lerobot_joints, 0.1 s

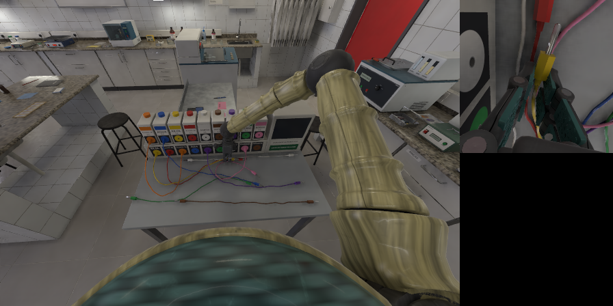R joints 108 13 36 93 -66 -41 158, 761 -34 33, 0 2 -100, -99 13 0, 14. Torso joints 730. Camera 130 -6 777, 67 -5 -74, -7 -100 0
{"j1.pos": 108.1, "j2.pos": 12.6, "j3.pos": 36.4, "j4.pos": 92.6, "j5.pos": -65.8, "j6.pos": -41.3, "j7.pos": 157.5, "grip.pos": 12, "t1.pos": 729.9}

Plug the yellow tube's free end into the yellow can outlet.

{"j1.pos": 110.7, "j2.pos": 13.9, "j3.pos": 37.7, "j4.pos": 95.8, "j5.pos": -66.4, "j6.pos": -43.3, "j7.pos": 154.7, "grip.pos": 0, "t1.pos": 729.3}
